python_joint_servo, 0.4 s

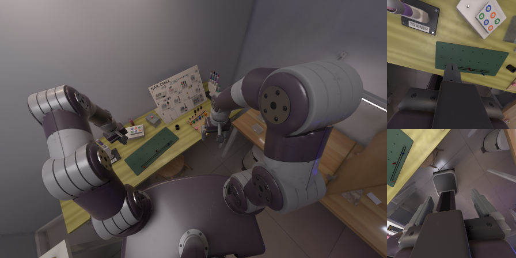R joints -9 -5 23 125 0 37 9, 316 -149 1115, 0 0 -100, 0 -100 0, 94. L joints 21 28 34 90 0 27 16, 428 329 974, 1 0 -100, 60 -80 1, 1. Torso joints 814. Base. Camera 11 -9 1676, 54 -8 -84, -14 -99 0
right.servo_j([-0.150, -0.086, 0.404, 2.184, 0.001, 0.640, 0.149])
right.gripper.move(0.094)
left.servo_j([0.365, 0.490, 0.596, 1.564, 0.007, 0.478, 0.278])
left.gripper.move(0.001)
torso.move(0.814)
base.move(0.000, 0.000, 0.000)

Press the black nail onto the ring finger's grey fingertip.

right.servo_j([-0.151, -0.084, 0.404, 2.183, 0.000, 0.640, 0.151])
left.servo_j([0.534, 0.494, 0.513, 1.489, 0.003, 0.616, 0.810])
left.gripper.move(0.000)
